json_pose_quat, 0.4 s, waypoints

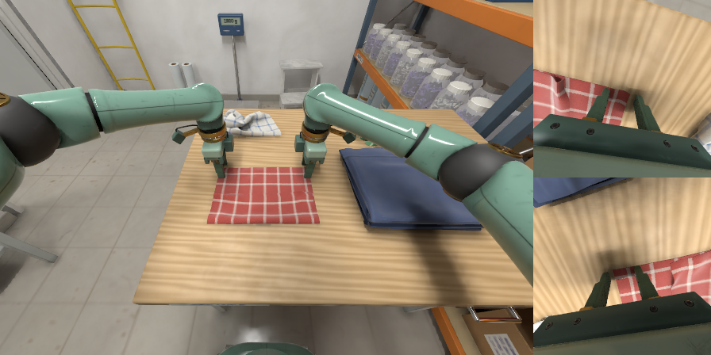R 599 -120 814, 0 0 -100, -100 -1 0, 43. L 600 134 813, -1 0 -100, 100 2 -1, 43. Base. Head 0 50. Camera 194 0 1251, 64 0 -77, 0 -100 0
{"right": {"position": [0.599, -0.120, 0.814], "rotation": [0.000, -0.711, 0.704, 0.003], "gripper": 0.043}, "left": {"position": [0.600, 0.134, 0.813], "rotation": [0.001, -0.701, -0.713, 0.004], "gripper": 0.043}, "base": [0.000, 0.000, 0.000], "head": [0.001, 0.872]}

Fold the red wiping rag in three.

{"right": {"position": [0.600, -0.120, 0.812], "rotation": [0.000, -0.710, 0.704, 0.003], "gripper": 0.035}, "left": {"position": [0.600, 0.134, 0.810], "gripper": 0.037}}
